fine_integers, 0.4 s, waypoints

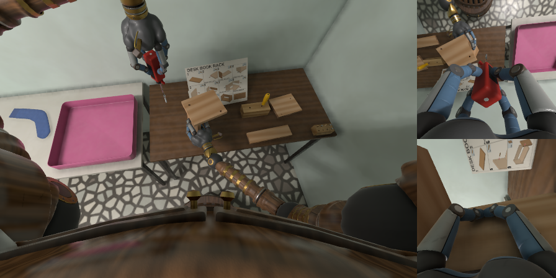R 623 107 211, 88 47 -3, -41 73 -55, 16, tips 0 -19 175, 13 -10 174, -2 16 175, -15 7 174. L 603 210 615, 1 2 -100, -76 65 0, 34, tips 0 26 179, 27 0 178, 0 -28 179, -28 -1 179. Base. Camera 98 5 1080, 42 1 -91, 2 -100 0
62335,10683,21109,-8168,13796,-748,1561,0,-1889,17478,1328,-980,17367,-203,1632,17526,-1540,711,17429,60270,21017,61534,-13078,28349,223,3442,0,2579,17873,2658,-29,17792,0,-2823,17859,-2760,-65,17856,0,0,0

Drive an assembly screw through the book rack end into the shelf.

62335,10683,19909,-8238,13831,-821,62,-500,1003,15287,-1829,1999,14717,985,-1979,14526,1989,-1907,14356,63416,14082,59534,-13093,28364,24,2042,-300,-917,15480,-1544,-23,14795,-109,2253,13969,2335,35,13858,33,-42,1
